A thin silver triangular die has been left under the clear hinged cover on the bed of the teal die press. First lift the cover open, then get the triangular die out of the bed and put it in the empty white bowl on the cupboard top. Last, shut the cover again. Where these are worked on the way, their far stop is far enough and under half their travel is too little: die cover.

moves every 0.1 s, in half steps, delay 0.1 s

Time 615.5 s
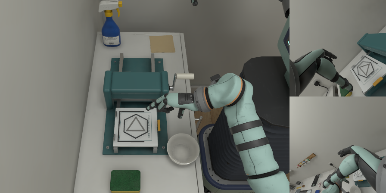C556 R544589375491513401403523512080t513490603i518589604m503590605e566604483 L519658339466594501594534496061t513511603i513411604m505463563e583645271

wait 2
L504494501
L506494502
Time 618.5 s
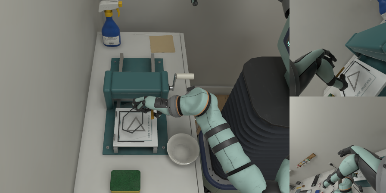C556 R544589375491513401403523512080t513490603i518589604m503590605e566604483 L501675351460591506590541487030t513490591i513432592m505463562e577654281

L429436495499480496500t500493499i501507498m500500497
L422450496499480496500t501487498i502512497
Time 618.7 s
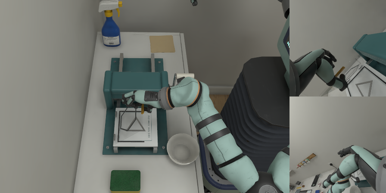C556 R544589375491513401403523512080t513490603i518589604m503590605e566604483 L492668351461592503592539494026t513488591i513436591m505463561e571651286

L418460496499480496500t501487498i502511497m500500497
L420474497501482496500t500494499i500505499m500500497e460468557
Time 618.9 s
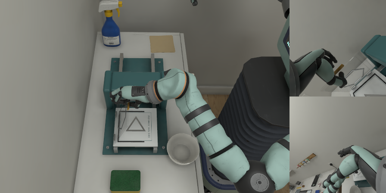C556 R544589375491513401403523512080t513490603i518589604m503590605e566604483 L483664350463593500593537501014t514480590i515443588m505463559e566647293

L429486495501484498500t500507501i499495503m500500503
L443494497500486500500t500507501i499492503
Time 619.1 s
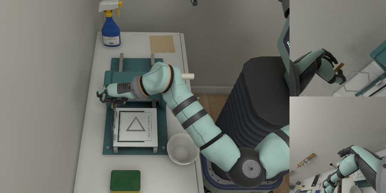C556 R544589375491513401403523512080t513490603i518589604m503590605e566604483 L473663349465594498593535508017t514482590i514441590m505463560e563644298

L457502497498490499500t500504501i499494502
L472504497498494499500
